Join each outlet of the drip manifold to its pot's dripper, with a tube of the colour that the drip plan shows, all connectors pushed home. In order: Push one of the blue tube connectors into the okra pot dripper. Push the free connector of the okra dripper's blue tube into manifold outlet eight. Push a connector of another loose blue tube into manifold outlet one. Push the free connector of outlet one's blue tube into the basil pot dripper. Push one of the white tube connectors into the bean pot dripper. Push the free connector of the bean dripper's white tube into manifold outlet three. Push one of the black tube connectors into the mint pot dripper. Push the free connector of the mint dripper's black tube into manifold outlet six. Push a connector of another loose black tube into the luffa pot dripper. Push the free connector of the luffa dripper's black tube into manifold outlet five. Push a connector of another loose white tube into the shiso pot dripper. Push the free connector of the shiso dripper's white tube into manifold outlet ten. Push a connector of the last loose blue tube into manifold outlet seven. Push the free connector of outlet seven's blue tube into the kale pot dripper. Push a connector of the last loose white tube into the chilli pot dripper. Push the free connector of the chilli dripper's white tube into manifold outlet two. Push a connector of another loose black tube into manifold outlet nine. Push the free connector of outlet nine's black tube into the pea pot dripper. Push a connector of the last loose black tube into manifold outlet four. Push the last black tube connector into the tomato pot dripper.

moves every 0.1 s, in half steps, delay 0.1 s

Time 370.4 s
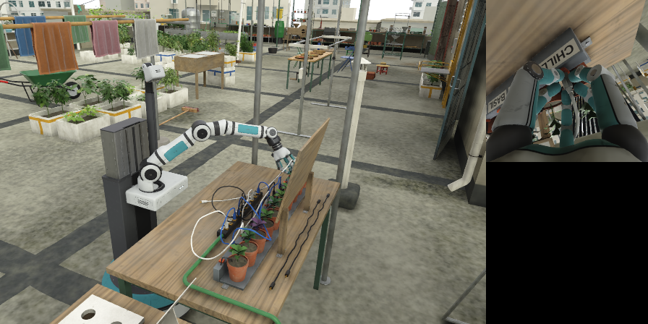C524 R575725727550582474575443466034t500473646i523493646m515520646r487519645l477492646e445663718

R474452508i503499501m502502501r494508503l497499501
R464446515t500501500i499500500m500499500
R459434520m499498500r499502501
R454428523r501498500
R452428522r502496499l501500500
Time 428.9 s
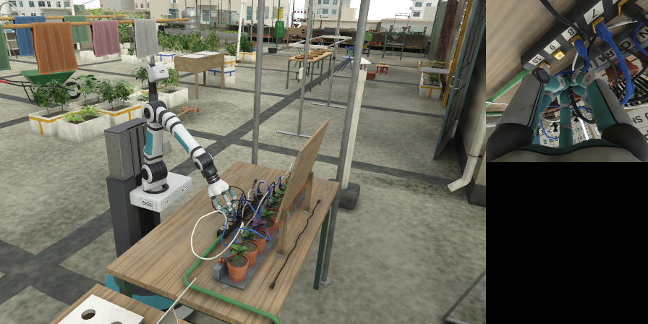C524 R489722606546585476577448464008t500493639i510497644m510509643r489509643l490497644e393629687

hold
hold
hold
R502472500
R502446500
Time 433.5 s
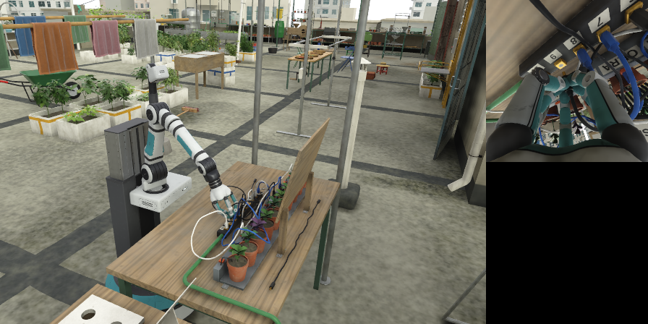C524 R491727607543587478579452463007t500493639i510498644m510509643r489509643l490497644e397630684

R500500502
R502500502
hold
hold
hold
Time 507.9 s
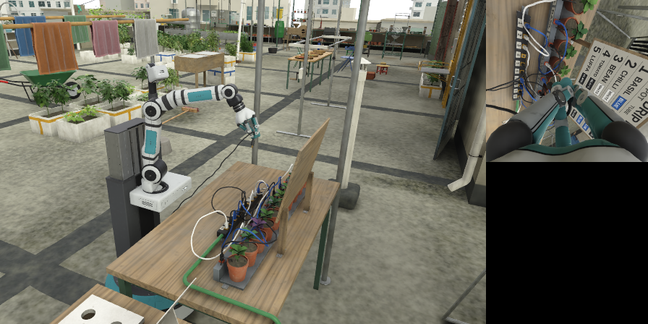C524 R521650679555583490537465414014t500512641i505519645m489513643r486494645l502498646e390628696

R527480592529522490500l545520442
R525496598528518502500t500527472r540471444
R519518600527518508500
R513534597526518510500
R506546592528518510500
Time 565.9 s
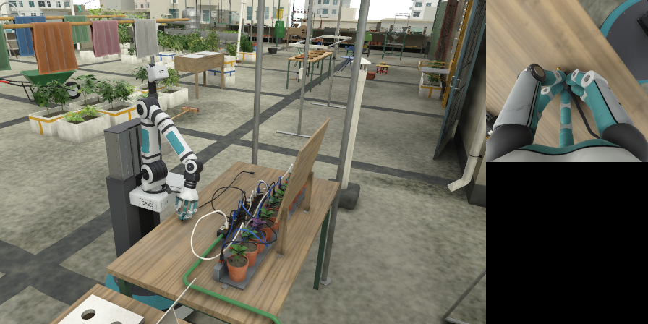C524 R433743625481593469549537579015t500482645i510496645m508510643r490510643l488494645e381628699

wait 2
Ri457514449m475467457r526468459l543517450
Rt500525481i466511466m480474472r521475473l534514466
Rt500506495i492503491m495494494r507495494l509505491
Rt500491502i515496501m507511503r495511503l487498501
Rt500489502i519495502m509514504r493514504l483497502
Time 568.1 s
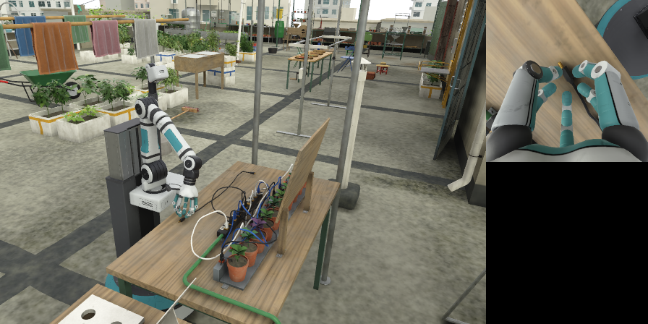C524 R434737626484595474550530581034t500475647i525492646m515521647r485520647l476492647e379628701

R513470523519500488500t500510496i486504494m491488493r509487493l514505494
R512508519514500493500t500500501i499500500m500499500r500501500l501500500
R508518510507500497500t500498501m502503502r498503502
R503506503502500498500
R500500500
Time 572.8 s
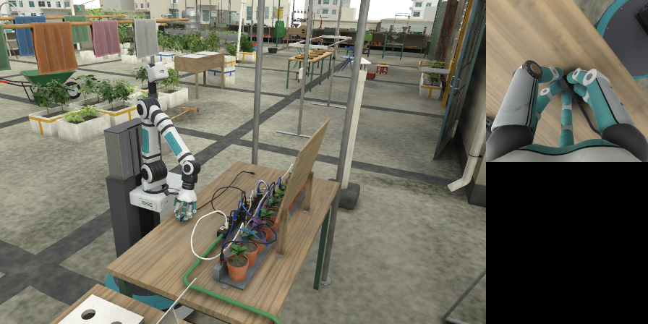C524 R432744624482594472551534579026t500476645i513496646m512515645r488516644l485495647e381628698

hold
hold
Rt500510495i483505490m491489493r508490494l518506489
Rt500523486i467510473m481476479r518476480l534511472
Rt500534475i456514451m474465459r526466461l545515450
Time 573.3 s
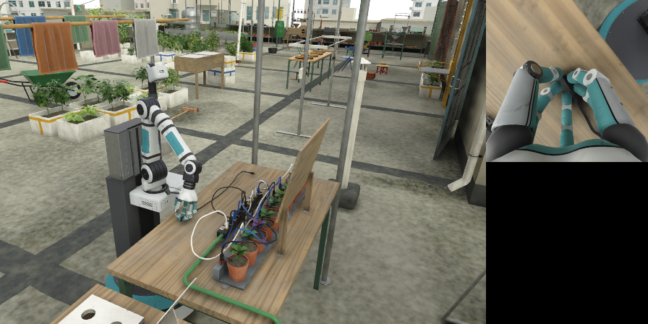C524 R432744624481593469551536578024t500477645i513496646m511514645r488516644l486496647e381628698

Rt500528477i455514448m474468458r526467459l545514447
Rt500526478m474470459r525469460l545513448
R500498500i456513450m474471460r525469462l545512449
R500486500m474471461l544512451
R498470498
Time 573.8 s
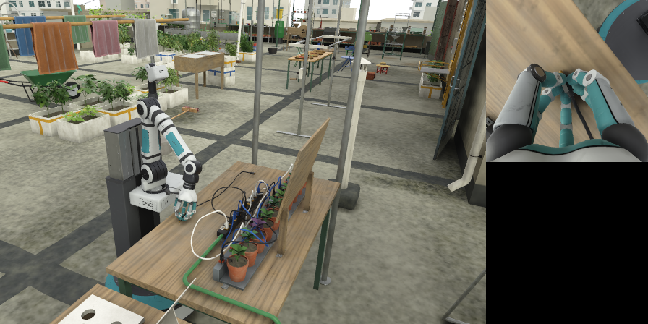C524 R432744624480593469551537578012t500486642i512497645m510508642r490511642l488497645e381628698

R498450498
R498442500
R500460500
hold
hold
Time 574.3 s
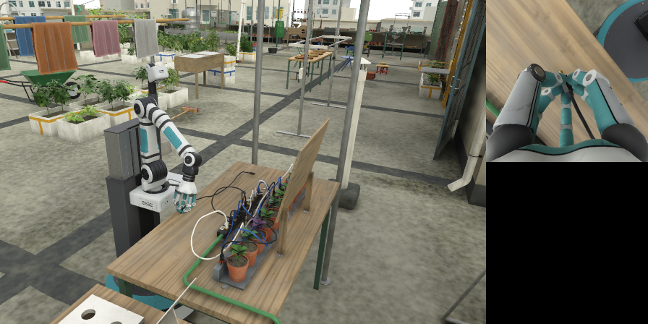C524 R432733624480593469551536578012t500486642i512497645m510508642r490511642l488497645e376628703

hold
R514478491493502492500
R534454483487506485500t500526479m473472461r525470463l545511451
R557440476481514473500
R574436469479522465500
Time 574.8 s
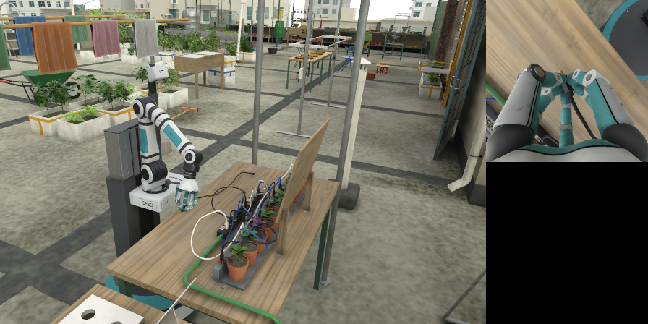C524 R436728622485593465554537575012t500486642i512497645m510508642r490511642l488497645e375629704

R586432474478526460500
R591432485480526459500
R593436498485524456500
R592438508490522455500
R593444523494520452500i456514449m472472461l545510451
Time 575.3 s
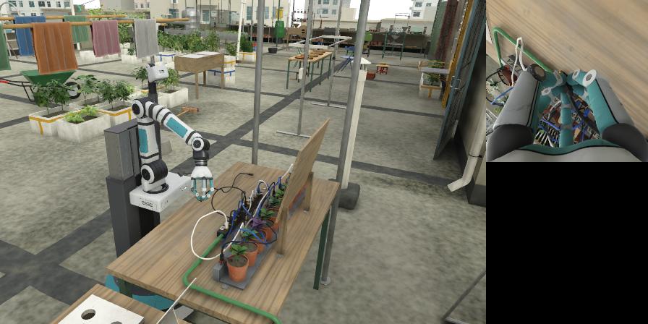C524 R459711617508586450581524554012t500486642i512497645m510508642r490511642l488497645e374629703

R595450535497520450500
R592460549503520449500
R587470558509520449500
R577482566515522450500
R570492573521522451500
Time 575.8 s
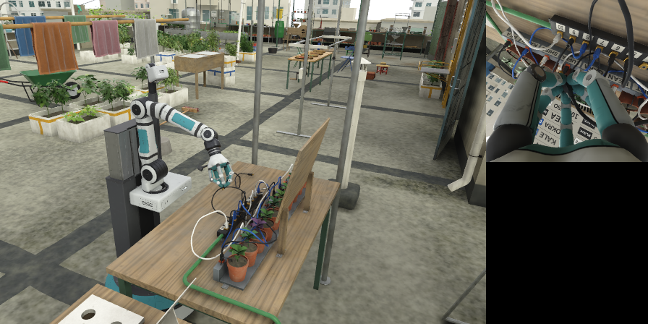C524 R486698628535576446592484536012t500486642i512497645m510508642r490511642l488497645e373629702

R559506577526520455500
R547516576530520457500
R535526571533522460500m472473461r526471464
R524538567536524465500
R511548560539526470500
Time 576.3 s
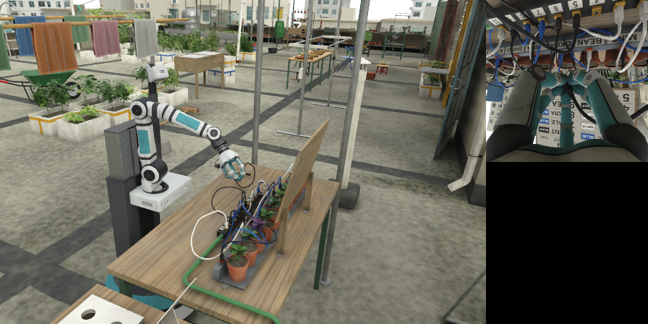C524 R502700648554570454581443508012t500486642i512497645m510508642r490511642l488497645e372629700

R499556551541528472500
R483568537537528480500
R476576523531526489500
R496574501520516494500
R524564483
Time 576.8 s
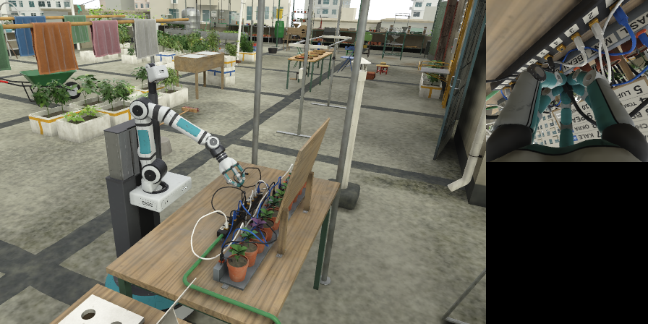C524 R501717661558572463564431467012t500486642i512497645m510508642r490511642l488497645e373629699

R541544472i456513448m471473461l545509451
R546522469
R541504472
R531496478
R517494489
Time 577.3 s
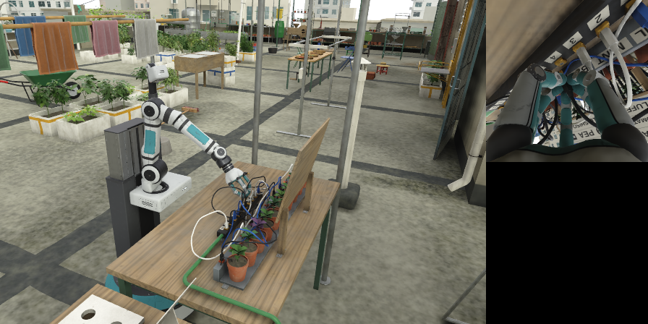C524 R511727655558573464563432463012t500486642i511497645m510508642r490511642l488497645e389628696

Rt500527478i455514450m474470460r525469461l545514450
hold
hold
hold
hold
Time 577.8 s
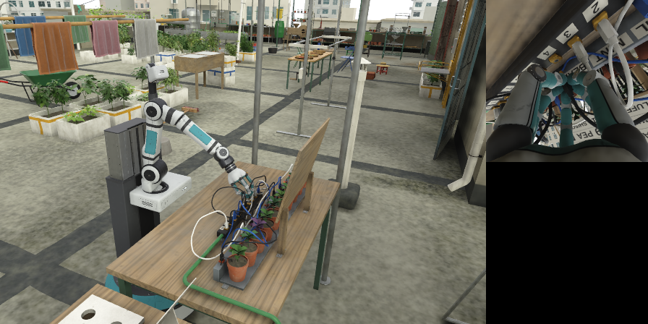C524 R513726654558573464563432463012t500486642i512497645m510508642r490511642l488498645e391628695

hold
R497496497
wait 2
R498498500
hold
R500504500
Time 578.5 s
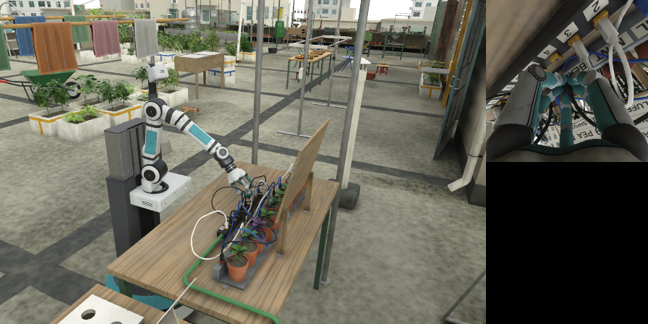C524 R513726654558573464563432463012t500486642i512497645m510508642r490511642l488498645e391628695

R500516502
R500524502502500502500
R500520502
R498516500500500500500
R498516500
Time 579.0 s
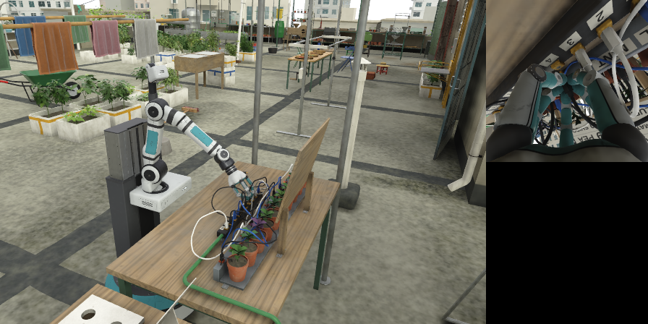C524 R513730654558574464564432463012t500486642i512497645m510508642r490511642l488498645e394629695

R498516500
R498514500
R498512500
Rm474469460r526469461l546511450
hold
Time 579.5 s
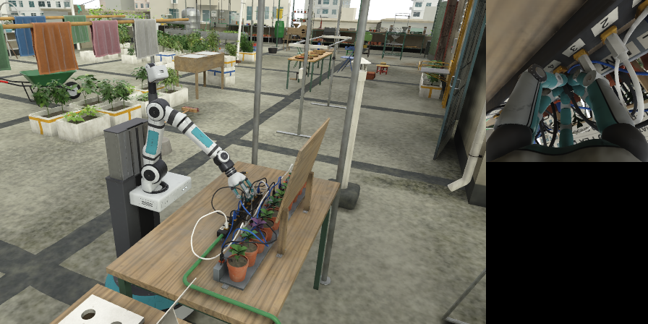C524 R513733654558573464563432463012t500487641i511498645m509509642r489511642l488498645e395629694

hold
R502518498
R503526497
R505530495
R507532495
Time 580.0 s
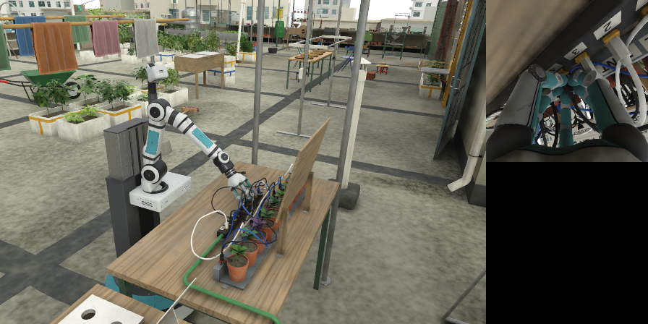C524 R513734654558573464563432463012t500487641i511499644m509509642r489511642l488498645e396629694

R508534493
R508532493
R510534494
hold
hold
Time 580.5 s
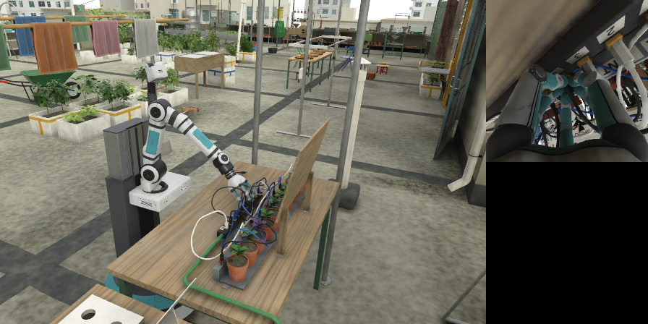C524 R513735654559573465562431463012t500489640i511501644m509511642r489512643l488500644e398629694

R503518497
R496508501t500523481i456510452l546509452
R496506501t500515489i465508468m480474474r521475474l536507468
R496508501t500499500i490500492m493493494r508493494l511500492
R496508501t500487505i511493501m505509503r497508503l490493501
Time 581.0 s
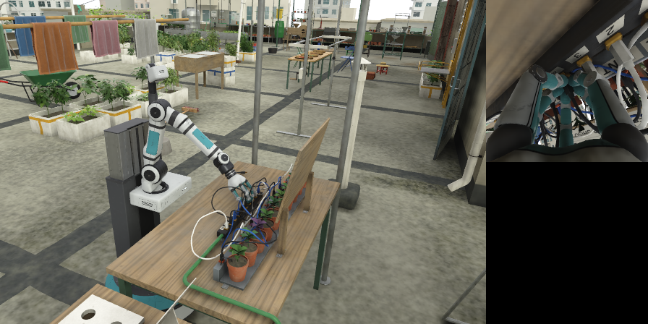C524 R513735654558573465563432462012t500488641i511500644m509510642r489511643l488499644e396629694

Rt500484506i515492502m506512504r495511504l486492502
Rt500482507i516491503m507512504r495511504l485491503
Rt500479508i515493503m507508503l491496502
Rt500477509m506504502r499502500l497499501
Rt500476509i509499502l501501500
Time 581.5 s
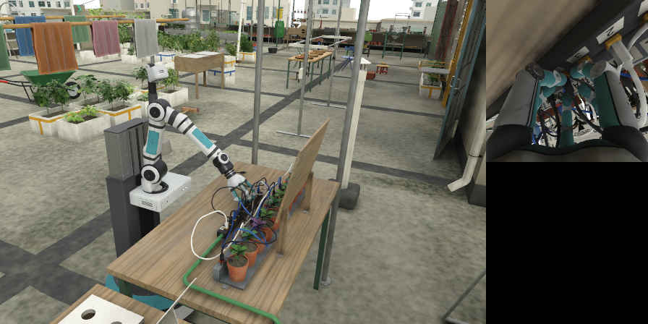C524 R512735655558573464563432463036t500479643i524491645m516525647r483523647l473491646e396629694

R500502500t500483507m504500501r501499499
R500496500t500495503i501502500m498494498r504495498l505502498
R500492498503500507500t500503500i492505497m493487494r508489495l511504495
R500490498508500512500t500496502i499503501m499497499r500500501l500500501
R498486498509500514500i501502502m502500501r498503502l497499502
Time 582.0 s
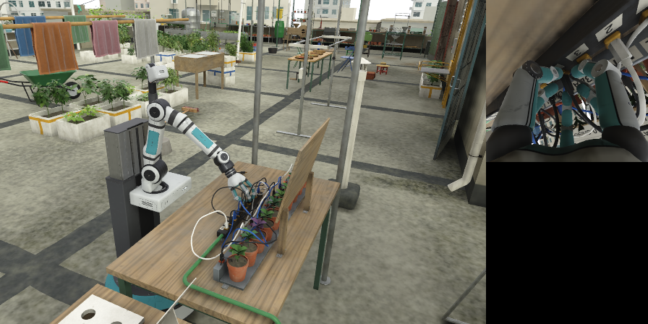C524 R513734654556576466565435462028t500477645i523492644m512519644r488516644l480494644e395629694

R498484498511498517500t500496502m505504503r495506503
R498480498512498519500t500499500i502500501m505503502r498503501
R498484500511498515500m504502502
hold
Rm502502501
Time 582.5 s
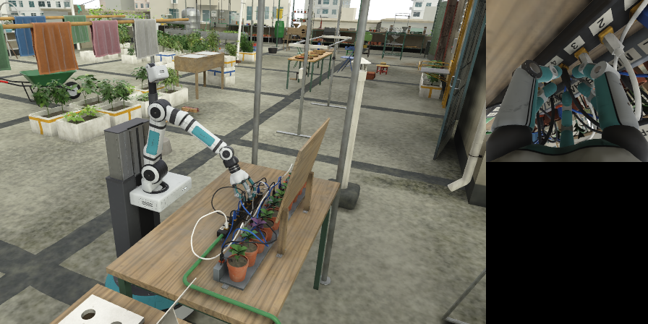C524 R512730654545586474574448457037t500474646i525492647m516522647r485521647l475492647e397629694

Ri499500500m500499500r501499500l501500500
Rt500504500i496501500m497496499r503496500l504501500
Ri495501500m496495499r503495500l505502500
Rt500505500i495502500m496495500r503495500l505502500
Rt500505500i495502500m497496500r503495500l505502500
Rt500504500i495502500m497496500r504495500l506502500
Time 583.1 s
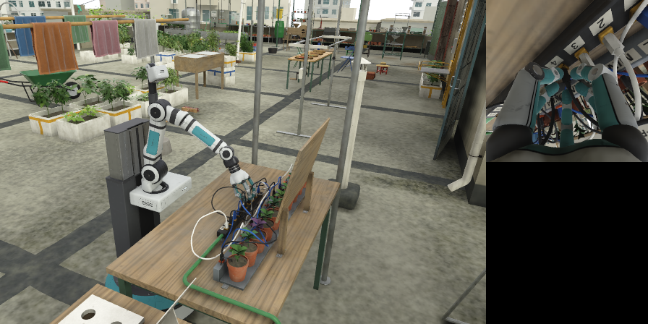C524 R512730654545586474574448457027t500478646i521493647m513517647r488517647l480494647e397629693

Rt500505501i495502500m496495500r504495500l506502500
Rt500505500i495502499r504495499l506502499
Rt500505500i494502500m496495500r504495500l506502500
Rt500506499m496495499r501499499l506502499
Rt500505500i495501500m498497499l505502500
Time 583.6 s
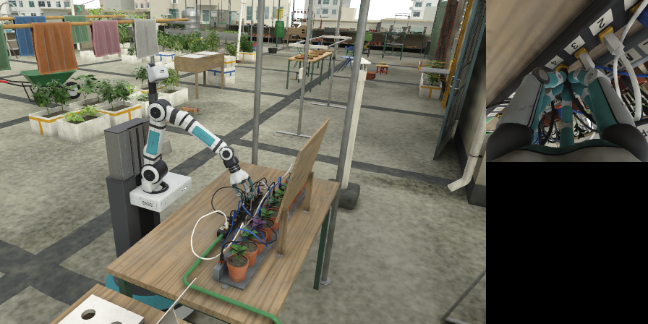C524 R512730654545586474574448457013t500486647i514496647m509512648r492511648l488496647e397629693

Rt500505500m499499499l501500500
Rt500503499i496501498m497496498r503496498l504501498
Rt500518488i474508481m483477481r517477482l527508480
Rt500531474i458513459m473463459r526464461l542513458
Rt500537465i453515444m470459443r529460445l548515442
Rt500535467l546515444
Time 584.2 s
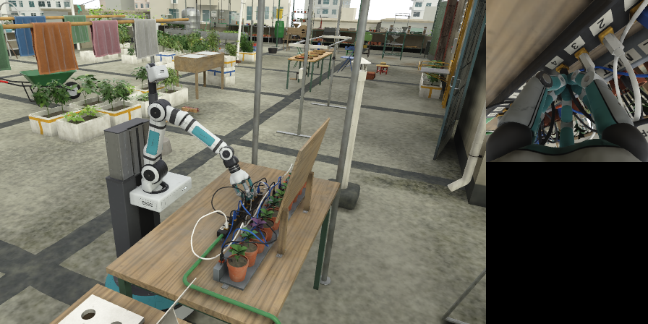C524 R512730654545586474574448457006t500491645i510497646m508509647r493509646l491497646e397629693

R500504498i455515446m470461445
R503512497t500530471r529462446l545513445
R503520495
R505526495
R506532493l545512446
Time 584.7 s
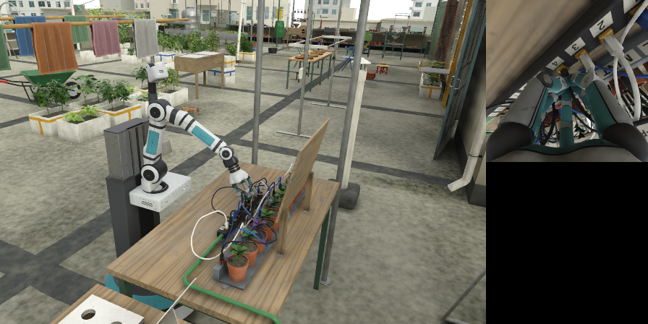C524 R512730655545586474574448457003t500495642i509498646m509508647r492509646l492499645e397629693

R506538493
R506542493m469461444
R508544493t500529473
R508544493
R508544493t500528474r529460445l546510447
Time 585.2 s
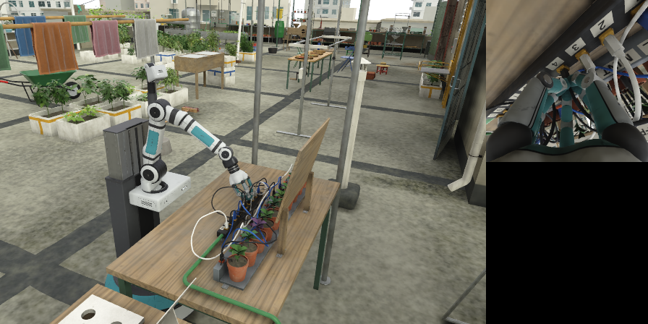C524 R512731655546585474573447457003t500496641i509499645m509509647r492510647l491500645e398629693

hold
hold
R503530495
R501518496i456512448m470461445r529461446l545510448
R498512498t500518484i465509465m475469462r523468463l535507465
R497508497t500496498i491501490m491491488r508490488l509500490
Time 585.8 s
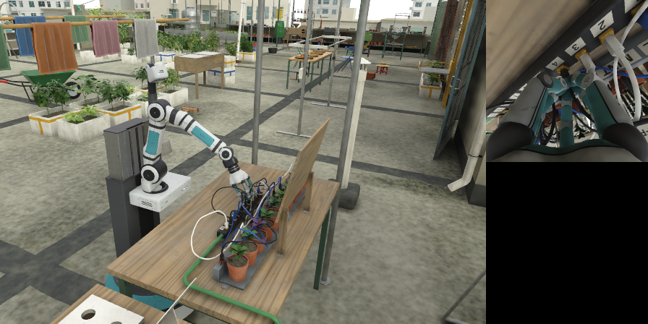C524 R512731655545585474574448457003t500496642i509499645m509509647r492510647l491500645e397629693

R496506499t500480505i513494501m505510499r494509499l486493501
R494502501t500478505i516494502m507514500r492513500l484493502
R489486504m508515501r491514501
R484470507t500492502i509497502m507512502r494509502
R477458511m504506501r498502501
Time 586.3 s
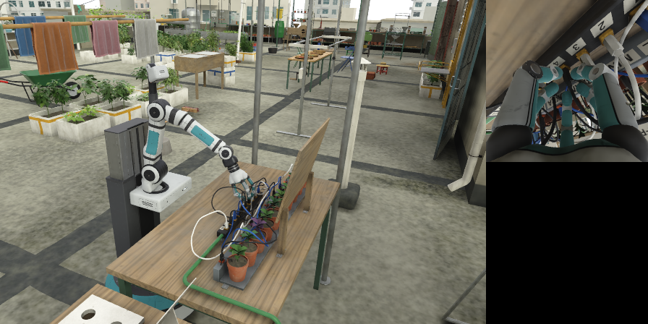C524 R510728655545586474574448457039t500474646i524492647m516523646r484523646l476493647e394629694

R470448516m500500501r501499501
R463436520m498497500
R456428523r501499500
R456428523
R461436520
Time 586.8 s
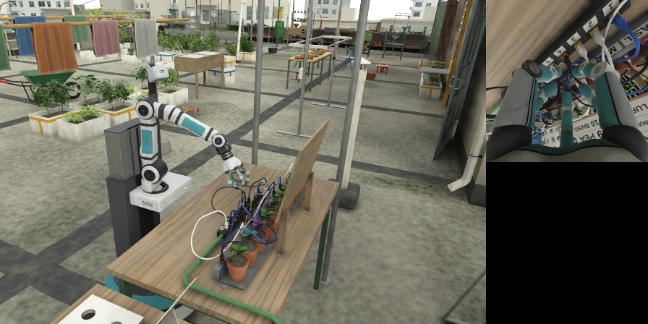C524 R500711661545585474574448457038t500473647i525492647m516522646r484522647l475492647e377628699

R477462511
R491486504
hold
hold
hold
hold
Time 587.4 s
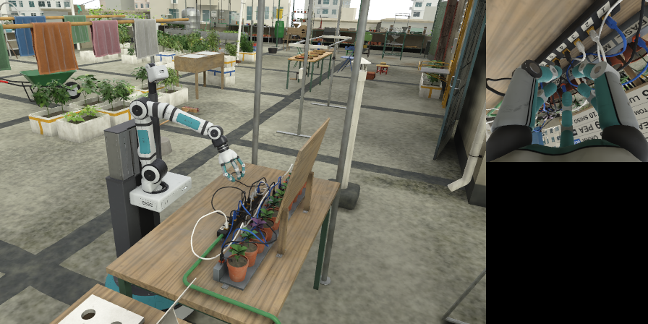C524 R497706663545586474574448457037t500473647i525492647m515522646r484522647l475492647e372629699

R500500498
hold
R498500498
R498500498
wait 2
R512474503497494497500t500503500i497501500m499497500r502497500l502501500
R525446508491484494500t500504498i494502497m497496498r504495497l506502497
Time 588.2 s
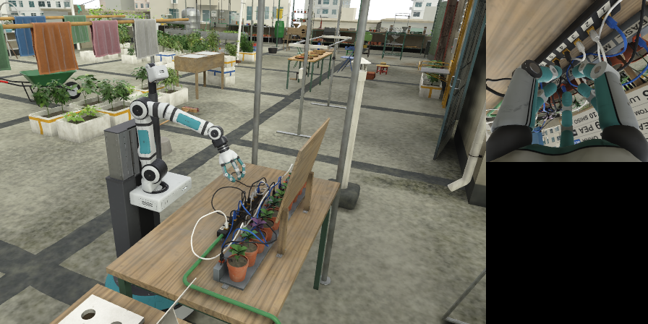C524 R498706663545585474574448458037t500474647i525492647m515522646r484522647l475492647e373629699

R535426518483468494500t500513494i482506491m490486492r511485491l518506491
R539420529476456497500t500501500i499500500m499499500r500499500l501500500
R539420544474450498500t500504498i493502497m496494497r504494497l506502497
R537426555474450498500t500494504i508497505m505506505r495507505l491497505
R530434566473448500500m503504503l494498503
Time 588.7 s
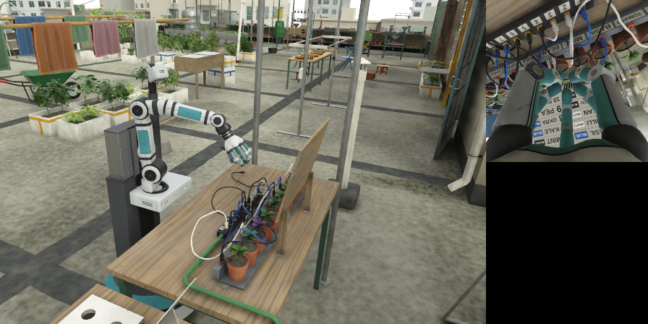C524 R509684673558578477581441502020t500480644i516495643m510514644r490514643l484495643e372629698

R526442576473448500500t500496502
R521452582473448500500i503499501
R513460589475448501500
R504470591475448503500
R498480594475448503500
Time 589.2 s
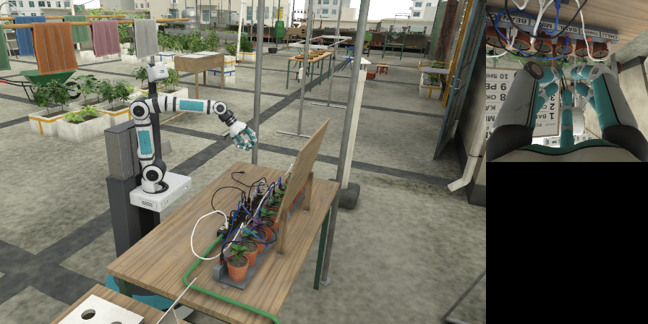C524 R514672694565575487570447549031t500477646i522493647m514518647r486519647l478493647e372629697

R493490595474448505500
R488498592476450505500
R480506588476450505500
R475512585474448506500
R472520580474448506500
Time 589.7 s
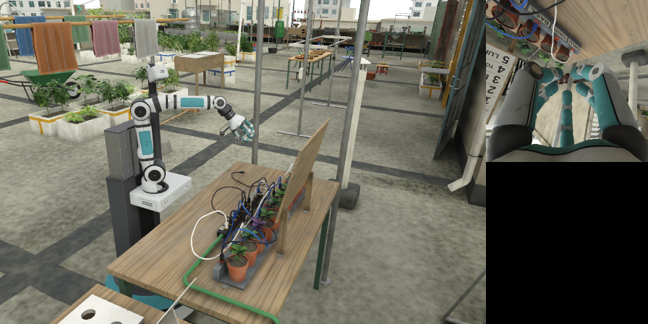C524 R511672720565576500539467586031t500477646i522493647m514519647r486519647l478493647e372629695

R469526575474450508500
R462532567474450508500
R459536563474450508500
R457540554474450508500
R457546548474450508500
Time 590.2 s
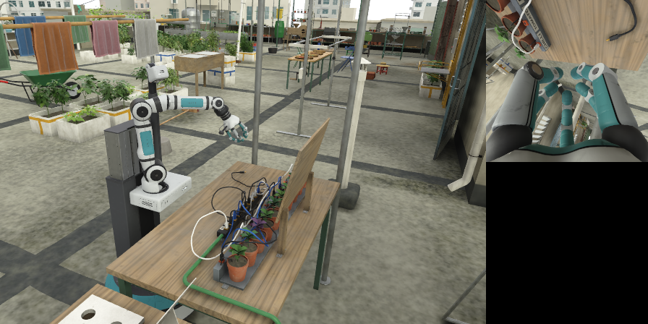C524 R500682741556582509490496599031t500476646i522493647m514519647r486519647l478493647e373629693

R456548539473450510500
R458552534473452510500
R477556538473452512500
R500562545472452514500
R516568547472452514500
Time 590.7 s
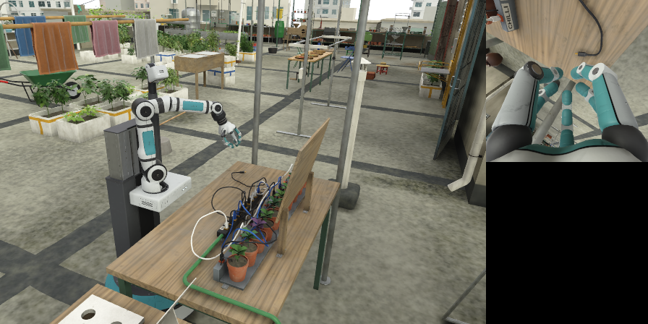C524 R492695751544589509450516585031t500476646i522493647m514519647r486519647l478493647e376628693

R518572541472450514500
R515576534474450515500
R514580528476452517500
R514586521475452519500
R511588517477456520500
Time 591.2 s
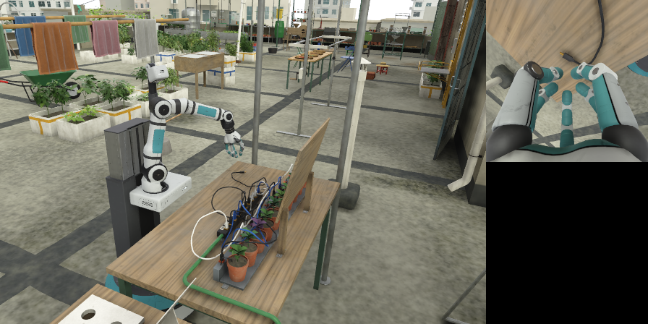C524 R497717761527596502416523549031t500476646i522493647m514519647r486519647l478493647e395629705

R508582510484472517500
R505568503491488512500
R502538498497498505500
R498512498
hold
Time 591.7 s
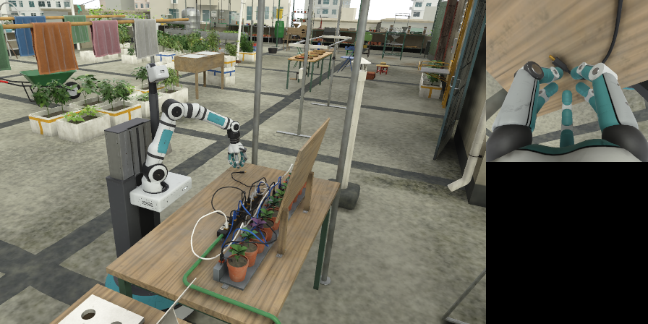C524 R498734763516599495406517530031t500476646i522493647m514519647r486519647l478493647e409634714

R498496500500500500500
hold
hold
R498498498
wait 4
R503504497500488500500
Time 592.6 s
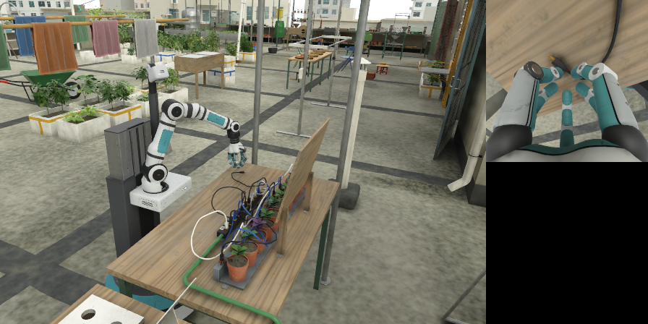C524 R498734763516599495406517530031t500476646i522493647m514519647r486519647l478493647e409634714

R510512494500476500500
R513516495500472500500
R513516495500474500500
R518518494500484500500
R522520495
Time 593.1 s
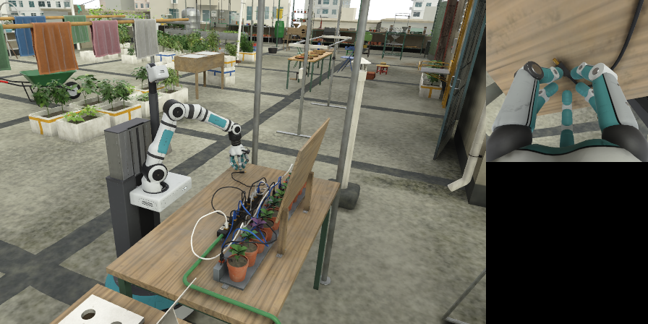C524 R501737762516599498402516512031t500476646i522493647m514519647r486519647l478493647e411634715

R515522497
R506522499
R500518498500500498500
R498516498
R498510498
